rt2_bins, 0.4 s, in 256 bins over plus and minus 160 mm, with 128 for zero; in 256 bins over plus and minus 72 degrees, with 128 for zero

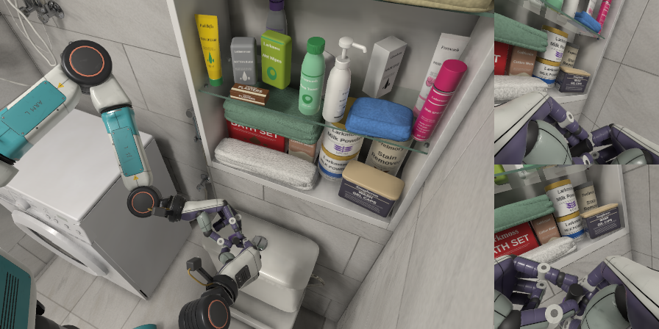R 507 30 1026, -1 82 -57, 100 1 0, 13, tips 17 31 122, 21 65 123, 5 53 119, -8 29 64, -17 31 56. L 505 29 1060, 36 -78 -51, -93 -35 -11, 15, tips 15 -29 122, 24 -59 122, 7 -60 124, -9 -32 79, -18 -33 71. Camera 465 -319 1755, 16 61 -78, 94 -32 -6

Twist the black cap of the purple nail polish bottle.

0 128 128 128 128 128 128 254 127 129 127 128 129 128 128 129 129 128 128 128 128 128 128 128 128 128 128 128 128 255 129 115 124 127 130 128 127 137 125 128 129 125 129 128 124
